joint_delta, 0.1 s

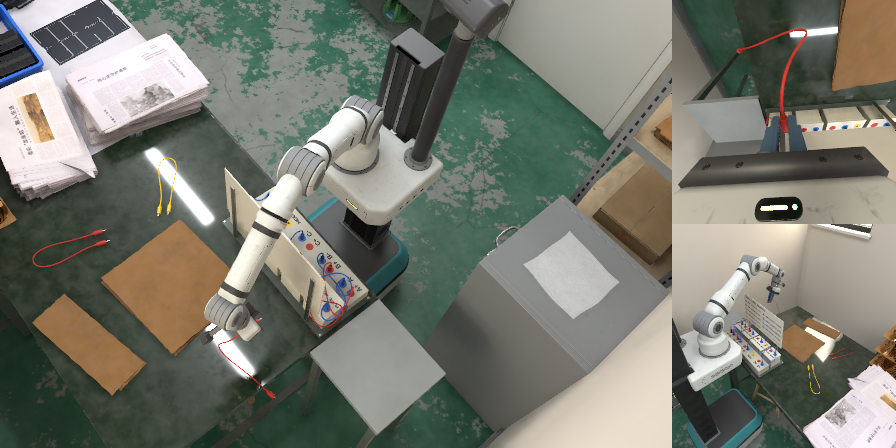R joints -17 57 62 8 81 19, 649 206 247, -36 3 -93, -8 -100 0, 11. Torso joints 595. Base. Camera 1048 675 1888, -41 -28 -87, -70 70 10

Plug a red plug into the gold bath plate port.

R497464479500537534489 B500500500
